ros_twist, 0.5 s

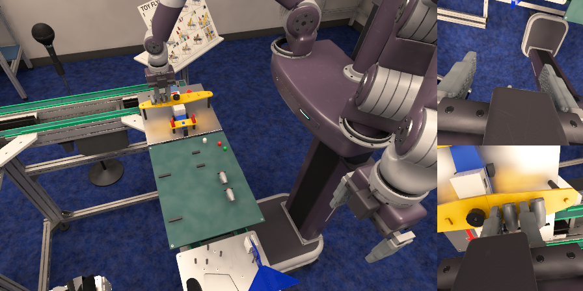R 477 -309 1022, 0 -1 -100, 100 0 0, 28. L 252 398 1234, 0 0 -100, 0 -100 0, 94. Base. Camera 563 522 1685, -23 -62 -75, -95 32 3

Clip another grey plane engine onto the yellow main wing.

right_twist: {linear: {x: -0.018, y: 0.052, z: 0.115}, angular: {x: 0.00, y: 0.00, z: 0.00}}
right_gripper: {position: 0.028}
left_twist: {linear: {x: 0.000, y: -0.001, z: 0.000}, angular: {x: 0.00, y: 0.00, z: 0.00}}
left_gripper: {position: 0.094}
cmd_vel: {linear: {x: 0.000, y: 0.000}, angular: {z: 0.000}}
